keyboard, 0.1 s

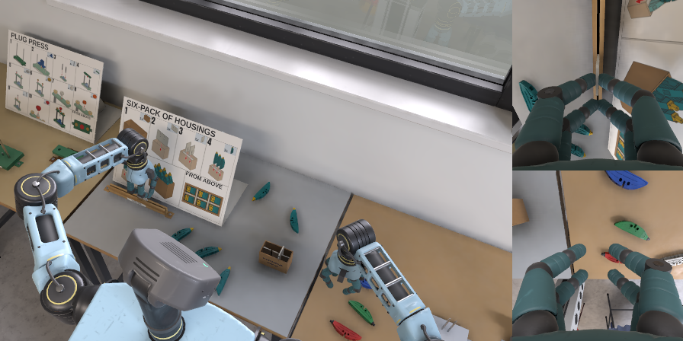R 245 1150 584, 0 100 1, 91 0 -42, 26, tips 19 -21 131, 19 21 131, -19 21 131, -19 -21 131. L -325 1207 919, 0 100 0, 44 0 90, 0, tips 19 6 130, 19 -8 131, -19 -5 130, -19 6 130. Base. Camera 1290, 2 77 64, 100 -2 0

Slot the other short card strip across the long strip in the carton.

L> d18 r9 s10 e4
